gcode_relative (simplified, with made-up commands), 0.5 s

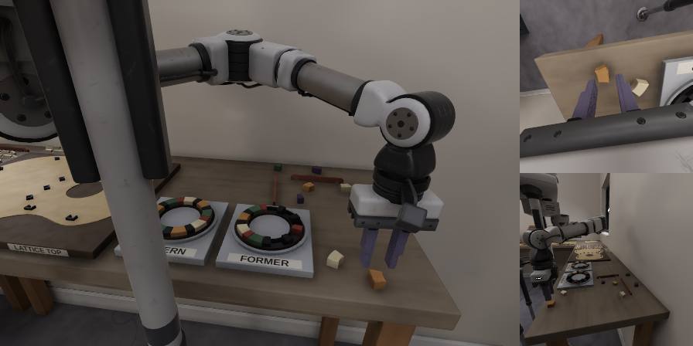R 139 -494 915, -1 0 -100, 19 98 0, 29. Base. Camera -157 -253 1220, 89 -14 -44, -14 -99 2

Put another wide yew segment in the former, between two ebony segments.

G91 G1 X-1.7 Y-4.1 Z-11.1 A-0.1 B-0.1 C-1.4 S29.2
